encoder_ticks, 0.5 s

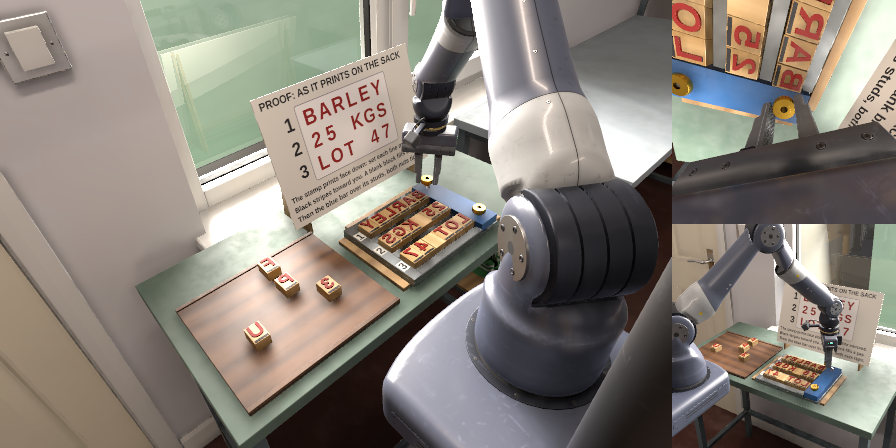R joints 35 56 78 0 46 -158, 479 -287 72, 1 0 -100, 84 54 1, 26. Torso joints 507. Base. Camera -56 364 621, 63 -46 -63, -64 -77 -8
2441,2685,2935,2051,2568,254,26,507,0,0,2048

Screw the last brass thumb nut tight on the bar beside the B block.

2446,2703,2906,2045,2578,255,15,507,0,0,2048
